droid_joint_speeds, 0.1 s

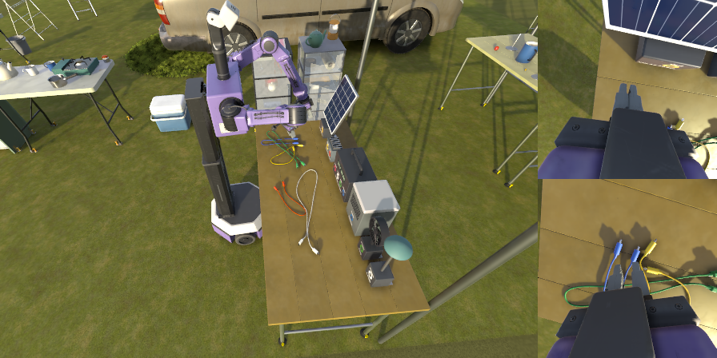R joints 96 16 57 114 -102 -66 106, 410 8 75, 31 13 -94, 38 -92 0, 19. L joints 127 -12 6 100 -11 -6 23, 563 147 100, 37 -3 -93, -7 -100 0, 5. Torso joints 817. Base. Camera 119 -1277 1154, 6 66 -75, 99 -15 -4

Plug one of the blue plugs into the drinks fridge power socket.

[0.09, 0.09, 0.00, 0.23, 0.19, 0.32, -1.37, 0.80, 0.14, 0.72, 0.25, 0.62, -0.43, 0.11, -0.49, 1.00, -0.007, 0.000, 0.000, 0.00]
